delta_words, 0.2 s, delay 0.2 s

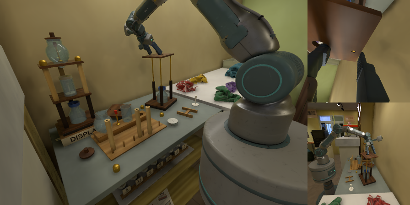R -26 84 1039, 30 73 62, -84 -11 54, 71. Base. Camera 453, -2 41 91, 100 6 0

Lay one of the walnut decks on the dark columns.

R down 8 tipaway 0 close 13 B500500500
